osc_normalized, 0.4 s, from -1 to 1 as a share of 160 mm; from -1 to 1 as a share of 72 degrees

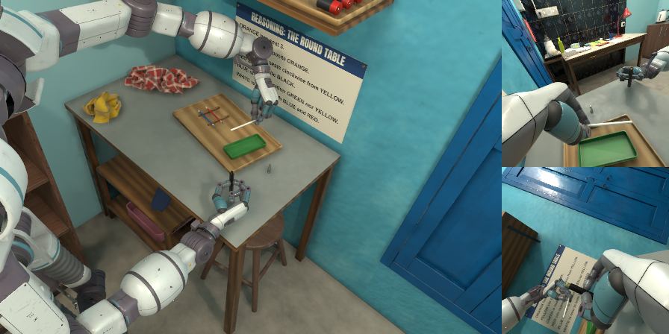R 570 193 106, 14 96 25, 99 -15 2, 0, tips 24 42 134, 27 68 136, 8 56 79. L 705 445 149, -27 -17 -95, -49 87 -2, 0, tips 20 -49 153, 25 -66 155, 8 -56 79. Base. Camera 368 -681 1110, 20 67 -72, 98 -20 8

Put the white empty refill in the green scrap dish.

[0.000, 0.000, 0.000, 0.000, 0.000, 0.000, 1.00, 0.000, 0.000, 0.000, 0.000, 0.000, 0.000, 0.000, 0.000, 0.000, 0.023, 0.037, -0.343, -0.015, 0.022, 0.009, 1.00, 0.000, 0.000, 0.000, 0.000, 0.000, 0.000, 0.000, 0.000, 0.000, 0.000, 0.000, 0.000]
